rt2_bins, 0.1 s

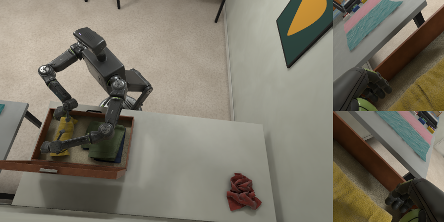R 449 69 95, 0 -1 -100, 80 -59 1, 57, tips 15 11 124, 21 83 125, 4 83 125, -12 84 121, -27 82 111. L 612 222 98, -1 -1 -100, -59 81 0, 57, tips 15 -11 124, 21 -83 125, 4 -83 125, -12 -83 122, -27 -84 109. Base. Camera 390 914 1516, -36 -27 -90, -75 66 10

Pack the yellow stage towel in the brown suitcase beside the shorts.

0 129 128 129 128 128 128 103 128 128 128 128 128 128 128 128 128 128 128 128 128 128 128 128 127 128 128 128 128 102 128 128 128 128 128 128 128 128 128 128 128 128 128 128 128 128 128 128
